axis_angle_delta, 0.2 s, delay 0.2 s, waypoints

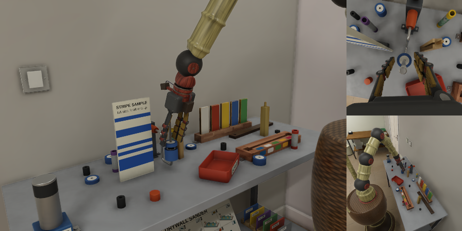R 588 298 119, 34 2 -94, 9 -100 1, 62. Camera -116 905 442, 72 -64 -25, -67 -74 -4

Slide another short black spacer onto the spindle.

position: -1.3 -0.3 0.2; rotation: 0.12 -0.66 0.74 0.2
